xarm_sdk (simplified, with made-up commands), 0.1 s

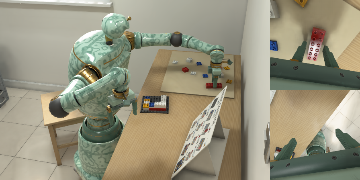R 404 -410 234, 0 0 -100, -55 -83 -1, 110. L 657 304 38, 0 1 -100, 38 -93 -1, 46. Base. Camera 971 -1417 1144, -37 74 -56, 91 42 -5
right.set_servo_cartesian([404.1, -410.4, 233.6, -179.6, -0.1, -33.5])
right.set_gripper_position(850)
left.set_servo_cartesian([656.7, 304.2, 38.5, -179.5, 0.0, 22.1])
left.set_gripper_position(355)
base.move(0.0, 0.0, 0.0)

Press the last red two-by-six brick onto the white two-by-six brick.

right.set_servo_cartesian([403.9, -410.5, 233.6, -179.6, -0.1, -33.5])
left.set_servo_cartesian([657.0, 304.1, 33.2, -179.5, 0.0, 22.1])
base.move(0.1, -0.1, 0.0)
